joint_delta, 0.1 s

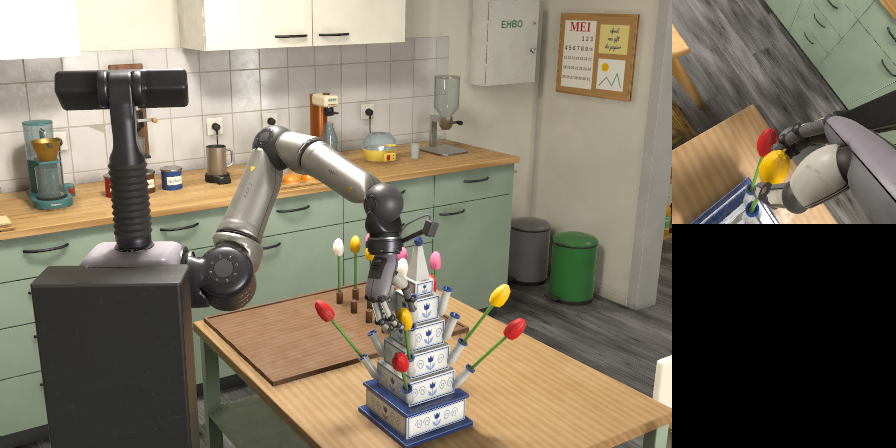R joints 139 13 -117 123 33 -62 95, -19 -477 292, 14 -49 -86, -63 62 -46, 32, tips 13 15 104, 20 58 105, 5 60 105, -8 35 51. Torso joints 823. Base. Camera -1265 -337 833, 96 -2 -28, -2 -100 -1

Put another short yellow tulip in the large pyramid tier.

R514498461478476474488518t500493500i500512500m500510500r500499504 B500500500
